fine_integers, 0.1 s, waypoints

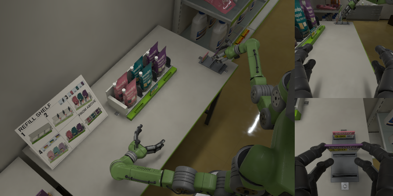R 531 -581 900, 67 -1 -75, -1 -100 0, 66, tips 18 -41 147, 18 41 147, -18 30 146, -18 -30 146. L 535 134 917, -1 -98 -21, -100 1 0, 124, tips 18 70 146, 18 -70 146, -18 -70 146, -18 70 147. Base. Camera 169 651 2195, 34 -45 -83, -80 -60 0
53063,-58131,89991,29277,-156,11191,6583,1831,-4088,14651,1842,4095,14660,-1842,3026,14580,-1842,-3021,14575,53462,13375,91720,13546,-13675,10954,12378,1818,6971,14630,1842,-7007,14637,-1842,-6999,14629,-1842,7020,14665,0,0,0

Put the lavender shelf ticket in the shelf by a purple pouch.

53037,-58186,90660,29330,-156,11312,5061,1831,-3022,14539,1842,2554,14471,-1842,2408,14500,-1842,-2407,14496,53431,13437,91713,13635,-13671,10940,12380,1818,6971,14626,1842,-7078,14592,-1842,-7033,14618,-1842,7030,14621,13,15,4
